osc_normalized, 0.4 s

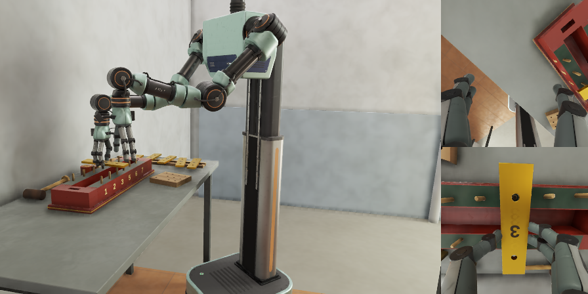R 593 -145 883, 1 2 -100, 65 76 2, 38, tips 0 -28 145, 12 28 146, -12 27 146. L 601 154 981, 0 0 -100, 0 -100 0, 126, tips 0 75 145, 12 -74 147, -12 -74 147. Base. Camera 911 1222 1222, -53 -82 -20, -84 54 2

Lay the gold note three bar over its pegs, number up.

[0.003, -0.002, -0.044, 0.020, 0.024, 0.000, 0.63, 0.000, 0.000, 0.000, 0.000, 0.000, 0.000, 0.000, 0.000, 0.000, 0.000, 0.000, 0.000, 0.000, 0.000, 0.000, -1.00, 0.000, 0.000, 0.000, 0.000, 0.000, 0.000, 0.000, 0.000, 0.000, 0.000, 0.000, 0.000]
